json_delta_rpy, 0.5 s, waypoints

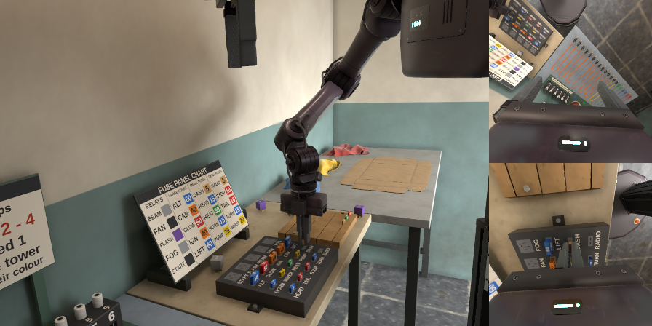R 303 -244 66, 0 0 -100, -80 61 0, 4. L 499 115 515, 0 0 -100, 0 100 0, 110. Base. Camera 578 645 498, -14 -96 -24, -99 16 -5

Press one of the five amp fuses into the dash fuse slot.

{"right": {"position": {"x": 0.0, "y": -0.2, "z": -3.5}, "rotation": {"roll": 0.1, "pitch": 0.0, "yaw": 0.0}, "grip": 0.00}, "left": {"position": {"x": 0.0, "y": 0.0, "z": 0.1}, "rotation": {"roll": 0.0, "pitch": 0.1, "yaw": 0.0}}, "base": {"forward": 0.0, "left": 0.1, "turn_left": 0.0}}
